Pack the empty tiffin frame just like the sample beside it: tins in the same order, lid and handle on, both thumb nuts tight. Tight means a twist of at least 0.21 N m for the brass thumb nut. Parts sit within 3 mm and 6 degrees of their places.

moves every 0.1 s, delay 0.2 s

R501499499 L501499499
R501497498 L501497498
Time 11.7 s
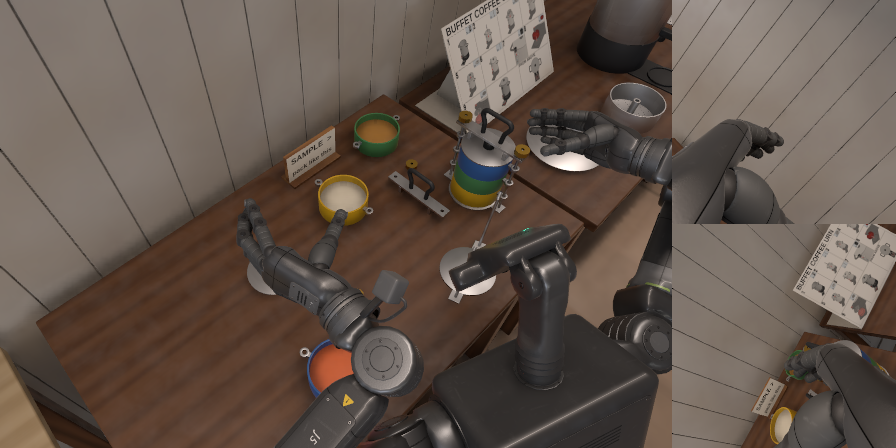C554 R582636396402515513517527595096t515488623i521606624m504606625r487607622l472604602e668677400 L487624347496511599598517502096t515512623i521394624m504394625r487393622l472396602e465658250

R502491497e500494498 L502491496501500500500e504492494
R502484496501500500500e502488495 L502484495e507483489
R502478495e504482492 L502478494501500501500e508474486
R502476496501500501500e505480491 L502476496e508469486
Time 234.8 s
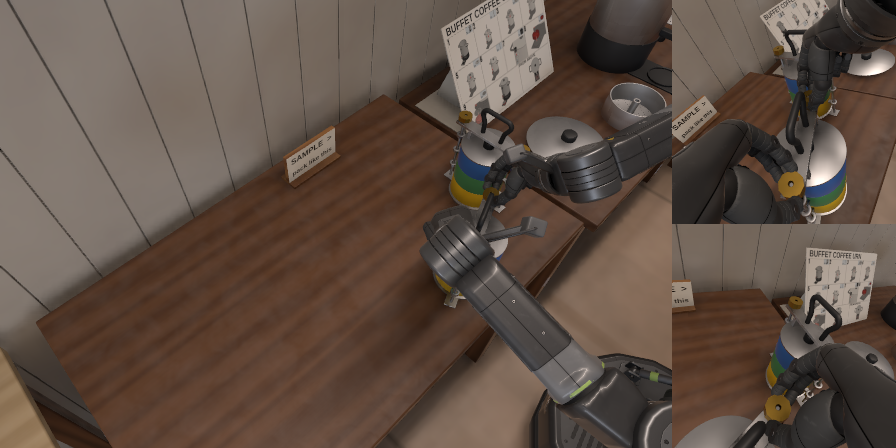C554 R572673395467594503510500600021t514528624i524564626m506563626r490543556l478542551e658628400 L555673364534594505511501401021t515473624i525436626m506438625r490458556l478458551e589642280

Ri500501500m500501500 Lt500501500i500499500m500499500
R502499500500499500500t500499500i500502500m500502500 L502498499500498500500t500502500i500499500m500498500
R502499500500491500500t500499500i500503500m500503500 L502499499499489500500t500502500i500498499m500498499
R502499502500482500500t500497500i500503500m500503500 L502499498499478500500t500503500m500498500
R502499503499473500500t500493500i500508500m500510500r500498504l501498502e514507537 L503499498500468500500t500507500i500490499m500491500r500500503l500502502
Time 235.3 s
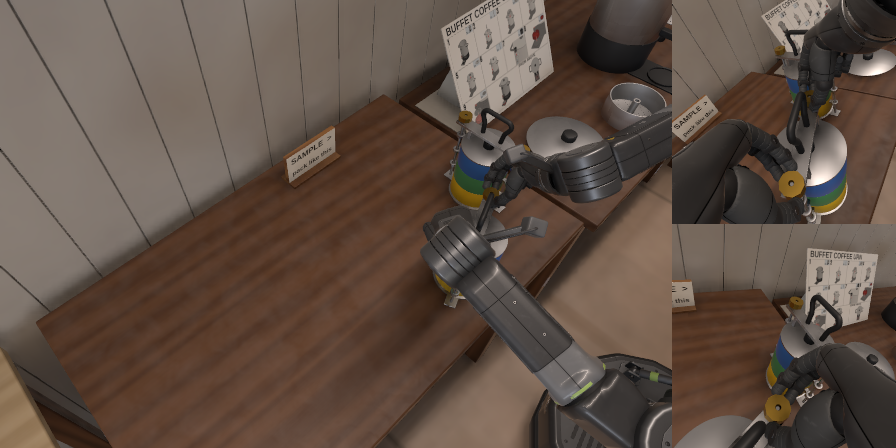C554 R572673395467594502505499600026t514526624i524567626m506566626r490543556l478542551e659627402 L555673364534594507517501401026t515475624i525434627m506435625r490458556l478458551e589642278

R502499503499467500500t501495500i500506499m500508499l500499502 L504499498500462500500t500505500i499490499m500492500r500501504l501502503e507493463
R501499503499464501500m500505499r500498507l500499504 L504500498500459500500t500503500i499494499r500503505l501502505e507489469
R500498503500463501500l500499503 L504498499500459500500i499500500r500501505l500501503e506488478
R500499503500464500500l501497504 L504499499500459499500r500501505e503494490
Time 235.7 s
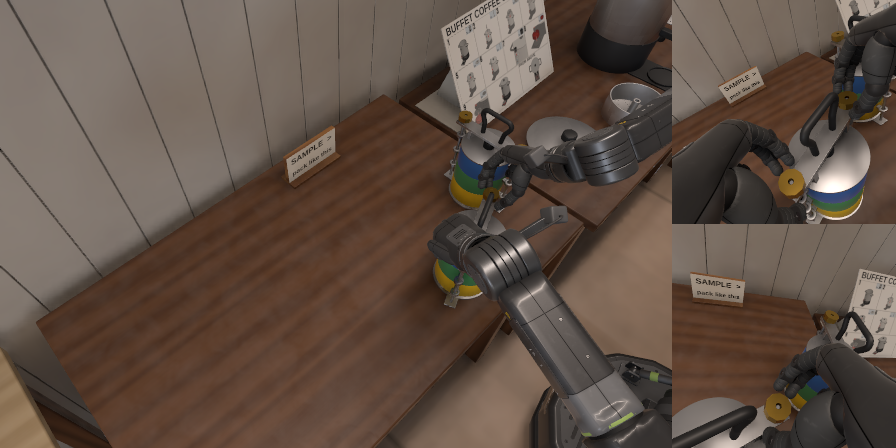C554 R572673396469594487461500592039t515520624i524573625m506574625r490541560l478541553e666629418 L555673363526594522563500422040t515480624i524424625m506427625r490459560l479460554e592639264

R500499503499464500500r500500502l501498503 L504499500500458499500r500499503l500500502
R500499502499463500500r500500502l501500504 L504499500500456499500r500500502
R499500502499462501500 L504499500500455500500r500500502
R499499502499460501500r500500502l500500502 L504498500499454500500l500500502
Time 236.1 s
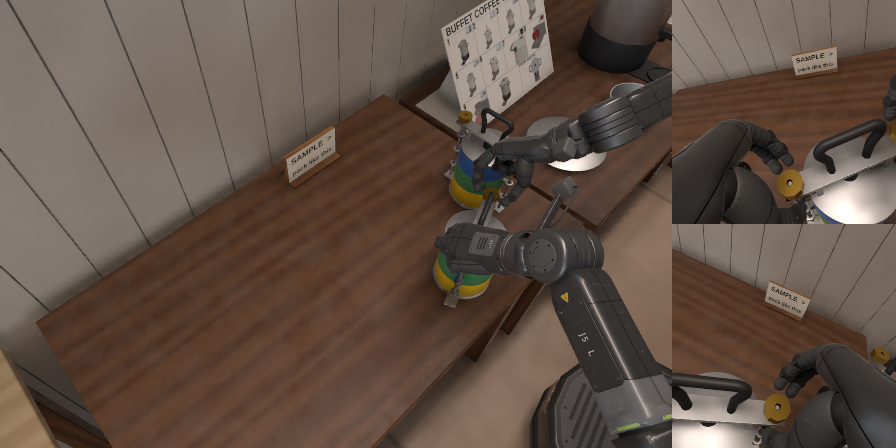C554 R572673396481594473420501561039t515520624i524574625m506574625r490541564l479539558e673633429 L556673363511594533596499471039t515481624i524426626m506427625r490459565l478461557e592637263

R499499502499460500500 L503499501499457500500
R498498501499461500500 L503498501499465500500e495493535
R498499500499462500500 L503499500499473499500
R499499499500466501500 L503499499499484499500
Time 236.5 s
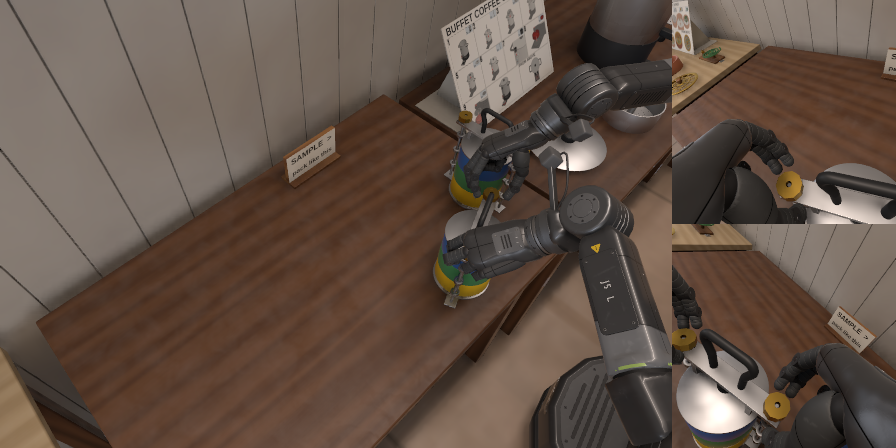C554 R571673397499594466400502508039t515520624i524574625m506574625r490541566l479539560e673639428 L556673363490594534596499529039t515481624i524426626m506427625r490460566l478461559e590635276

R501500498500472501500e478495469
R502498499500483501500
R502497500
hold
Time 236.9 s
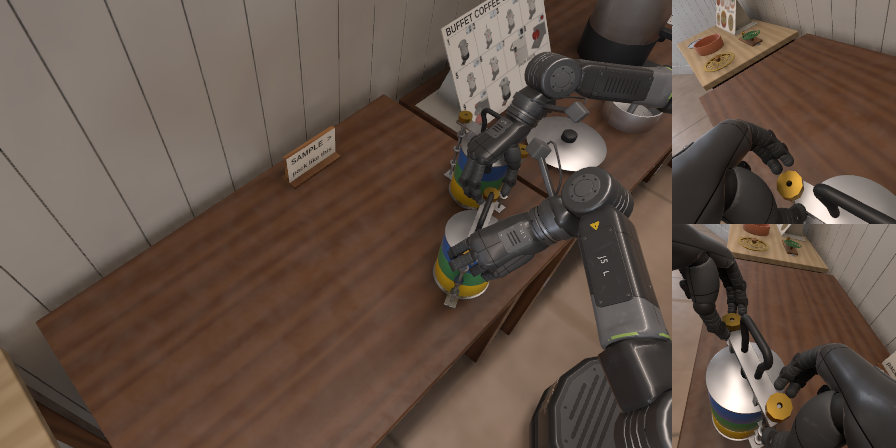C554 R571673396511594467405501470039t515520624i524574625m506574625r490541566l479539560e665638418 L556673363487594531590499543039t515481624i524426626m506427625r490460566l478461559e589635280

hold
L501498501
Rt500505500i500496500m500496500 Lt500496500i500506500m500504500
L501499500t500495500m500505500
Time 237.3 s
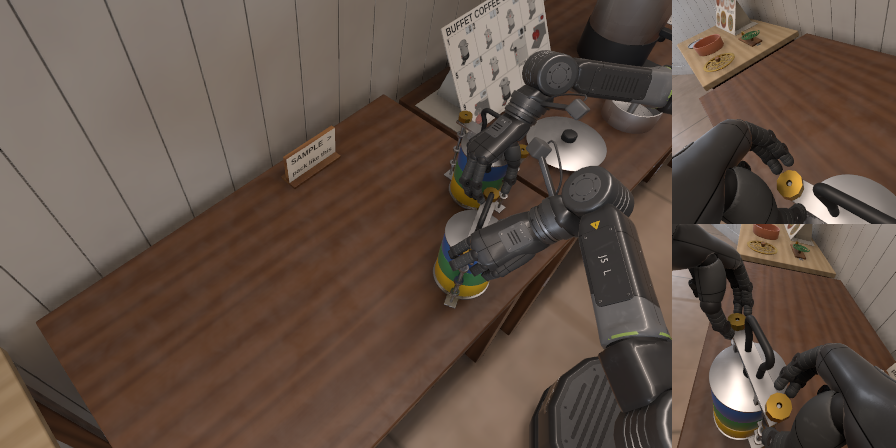C554 R571673396511594467405501469039t515520624i524574625m506574625r490541566l479539560e665638417 L556673363487594531591499542039t515481624i524426626m506427625r490460566l478461559e589635280

Rt500505500i500496500m500496500 Li500506499
Rt500504500i500496500m500496500e498495499 Lt500496500i500507500m500505500
Rt500504500i500496500m500496500 Lt500496500m500505500
Rt500504500i500496500m500496500 Lt500496500i500505500m500505500
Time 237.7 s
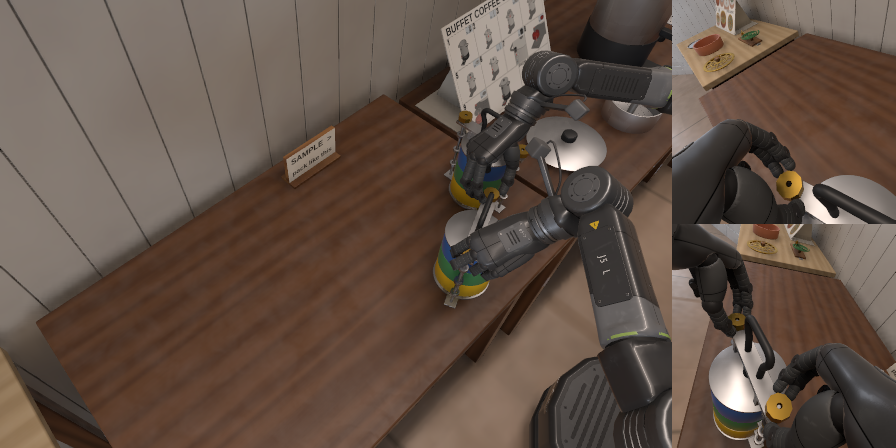C554 R571673396512594467405501469029t515525624i524569625m506569625r490541566l479539560e665638417 L556673363487594531591499542028t515476624i524434625m506432625r490460566l478461559e589635280

Rt500504500i500496500m500496500 Lt500501500i500501499m500505500
Rt500501500i499500500m500499500 Lm500505500
R502499500500503500500t500507498i499498499m500498499r500500498l500501499 L501498500500502500500t500494499i499505499m500501499r500500499
R503499501500509500500t501512497i499495499m500495498r500500497l501500497 L501498500500508501500t501488497i499507499m500502498r500500497l501500498
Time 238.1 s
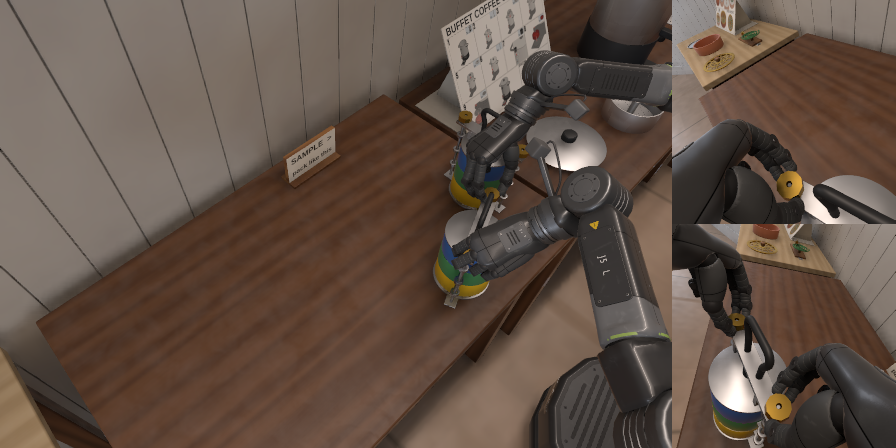C554 R571673396511594467405501469024t515527625i524566626m506566626r490541566l479539560e665637418 L556673363487594531591499542025t515476625i524436625m506437626r490460566l478461559e589635280

R503499501500517500500t501514496i499494499m500494498 L501499501500516501500t501487497m500502498
R504499501500526500500t501514496i499493498m500493498r500500497l501501497 L500499500500525500500m500503498r500500497l501499497
R504499501500532500500t502514496i499492498r500500497l501500497 L499499500501532500500t500488498i499508498m500504499r500500497
R504499501500534501500 L499498500501534500500t500487497i499509497m500505498r500500497l500500498e506501469
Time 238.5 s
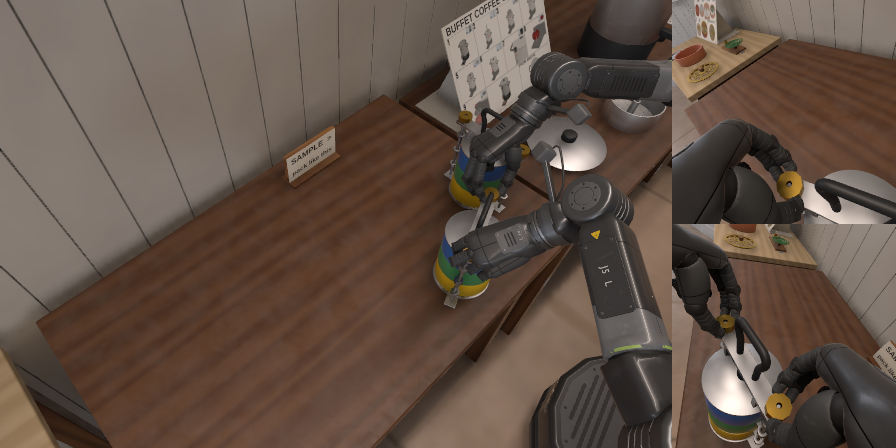C554 R571673396504594466400501491021t514530624i524566625m506566625r491540563l479539557e671637426 L556673363493594533597499522022t516473624i524436626m506437625r490460563l479461557e590636274

R503499501500535501500r499500497l500500498 L499498501501534501500t500485496r500500497l500500498
R503499500500535500500 L499499502500534501500r500500497l500500498
R503499500500536500500r500500497l500500498 L499499501501535500500l500499498
R503499499500535500500 L499499502501534500500m500504499r500499497l500499498
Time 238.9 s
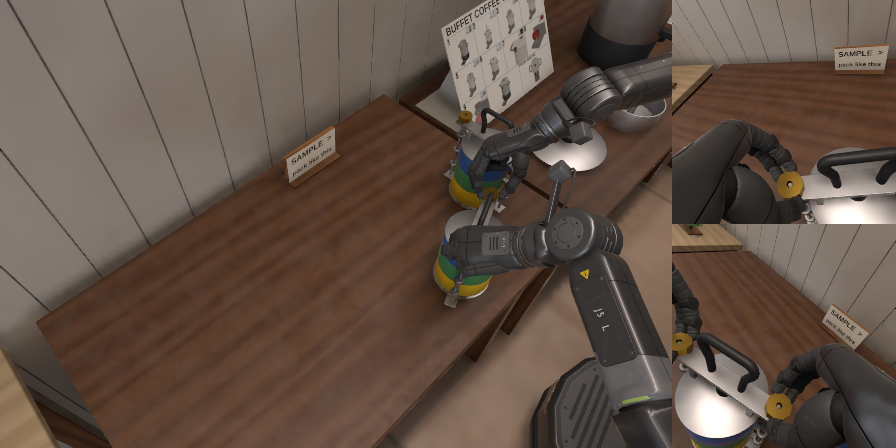C554 R572673396487594469408500539021t514530624i524566625m506565625r490540560l479540554e675628430 L556673363509594533597500474021t516473624i524436626m506438624r490460560l479460554e592637264

R503499499500535500500r500501498l500501498 L499499502501534501500
R503499499500536500500 L500499502500534501500
R503499499500536500500 L500499503501534500500i498510497m500502500r499499499l500499498
R503499500500535500500t505514497m499492497r500501499l500501499 L500498502501534500500
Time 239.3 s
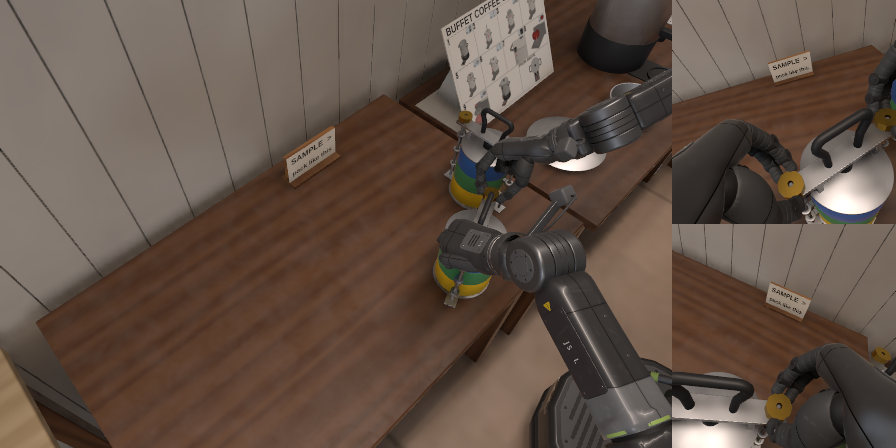C554 R572673396473594479438500579022t513530624i524566625m507567626r490541557l479540552e671623424 L555673364524594525573500432021t516473624i524436626m506438624r490459557l478459552e592639263

R503499499500532500500e480513471 L501498502501532501500t498490497i499508498m500501500
R502499500500526500500e482519474 L502498502500526501500m500502500r500499499e495502522
R502500500500518500500t506515496m500496498r499501499l500501500 L502498502500518500500t498488497i499510497
R501499500500509500500 L502498501500509500500m500503499r500499499
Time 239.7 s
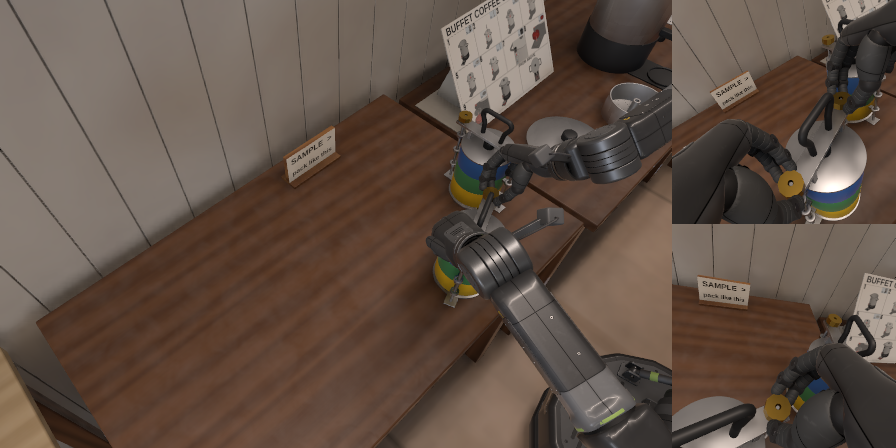C554 R572673396467594493479500598020t513529624i524565625m506564625r490542556l478541551e664626413 L555673364532594514537501407021t517473624i524436626m506438624r490458556l478458551e590642271

Lt497486496i498510497
Lr500499500
hold
Rt507512497m500497499r500501500
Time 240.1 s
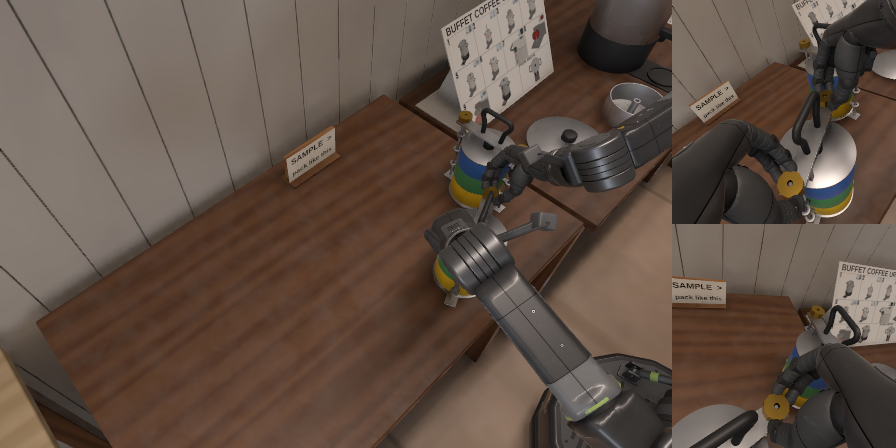C554 R572673396466594496487499599021t512529624i524566625m506564624r490543556l478542551e662627410 L555673364533594511530501405021t517473624i524436626m505438624r490457556l478458550e590642274

Rt503505499i499497499m500499500
Rt500499500i500501500m500501500r500499500
Rt500499500r500499500
R500500500499499500500t501499500i500502500m500502500
R500500500500493500500t501499500i500503500m500503500 Lt495486496
R500500501500486500500t501496500i500505500m500505500
R500500502500476499500t502492500i500505500m500507501r500498503l500500503
R499501503499467499500t502494500r500499506l501498505
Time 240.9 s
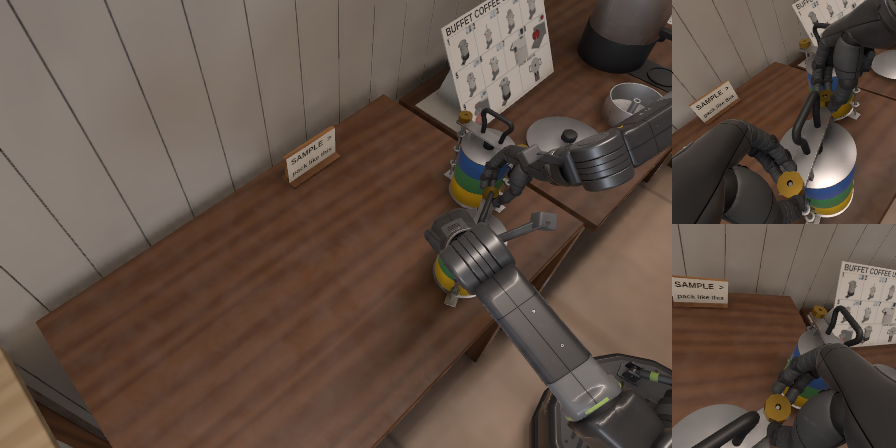C554 R572674396467594494481499598026t512526624i524568625m506566624r490542556l478542551e664627413 L555673364533594511530501405021t517473624i524436626m505438624r490457556l478458550e590642274

R499500502499463499500t502497500r500499505l501497506
R500499502500462500500l500499503
R500498501500462500500r500500502l500500502
R499499501500462500500r500500502l500500502
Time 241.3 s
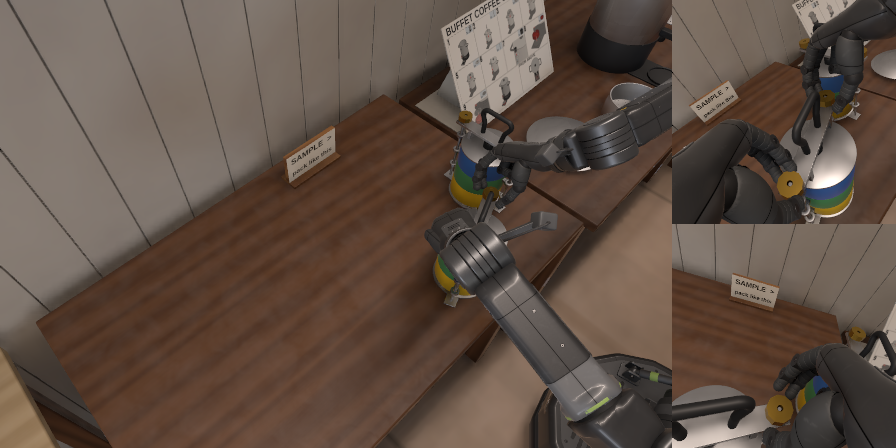C554 R571674396475595480439501579037t514520624i524573625m506572625r490540562l478540556e671630425 L555673364533594511530501405021t517473624i524436626m505438624r490457556l478458550e590642273

R499499501500462500500l501499503e507512509
R499499500500463500500i499500500r500500502
R499498501500469500500r500500502 Lt494486496m501502500
R500499500500476500500r500500502
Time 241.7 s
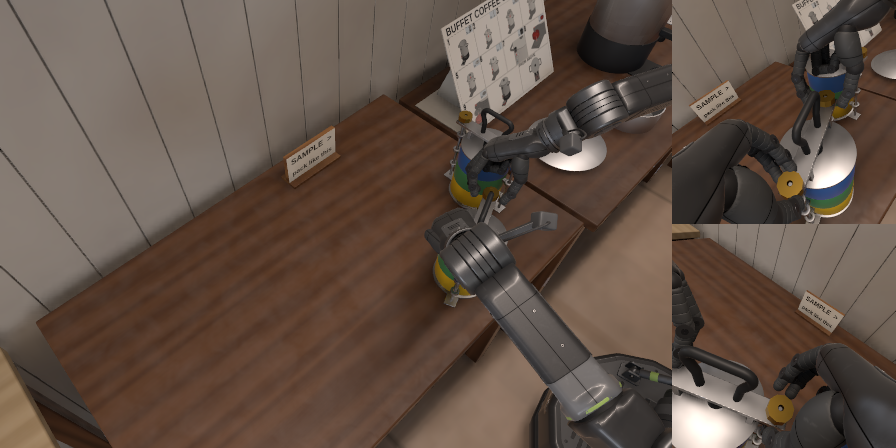C554 R571674396490595471406501535037t515520624i524573625m506573625r490540564l478539559e673635429 L555673364533594511530501405021t517473624i524436626m505438624r490457556l478458550e590642273

R501498500500485501500
hold
hold
hold
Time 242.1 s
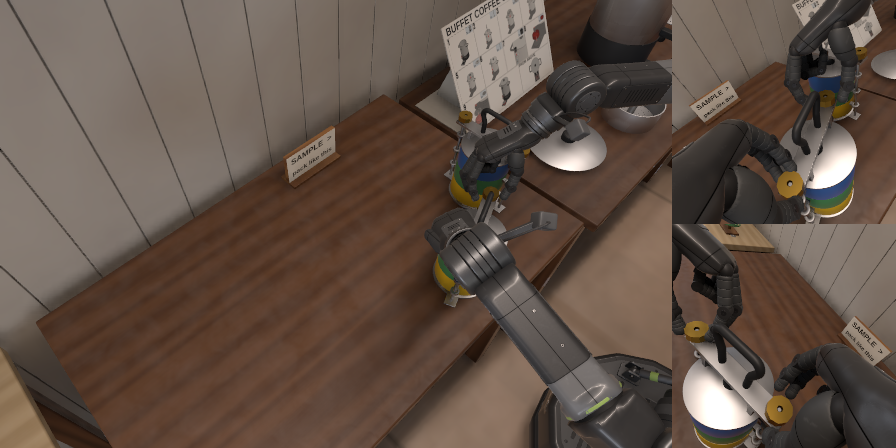C554 R570674396499595469400501506037t515520624i523573625m506573625r490540566l479539560e672638427 L555673364533594511530501405021t516473624i524436626m506438625r490457556l478458550e590642273

Rt500505500i500496500m500496500
Ri500495500m500495500
Rt500505500i500495500m500495500
Rt500505500i500495500m500495500
